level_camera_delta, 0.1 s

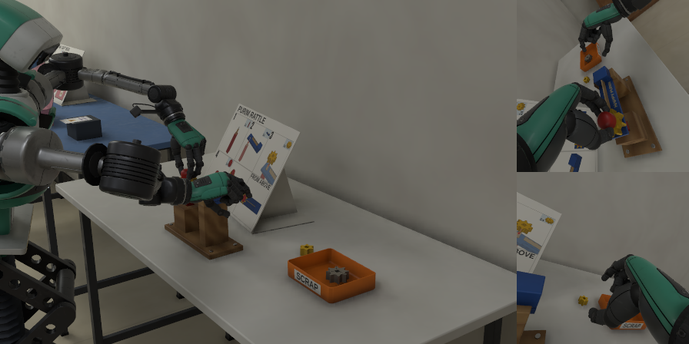R -65 569 1531, 57 73 37, 76 -64 9, 35, tips 15 12 124, 15 81 125, 6 44 74, -10 40 66, -21 39 59. L -203 553 1733, 1 100 2, -70 -1 72, 24, tips 15 -27 124, 23 -66 126, 5 -65 126, -10 -41 57, -22 -41 51. Base. Camera 1484, -1 31 95, 100 2 0

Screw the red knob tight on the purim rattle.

R500500500500500500501t500500500m500500500r500500500l501500499 L500501500500551502485t500481495i499511497m500510497r500500500l500500500 B500500500
